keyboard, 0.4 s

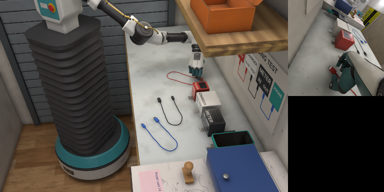R 272 892 1239, 11 99 -3, -25 0 -97, 15, tips 18 25 107, 17 68 108, 6 44 74, -10 40 66, -21 39 59. Base. Camera 907, -2 63 77, 100 4 0

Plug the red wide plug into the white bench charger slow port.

> f11 s5 e2
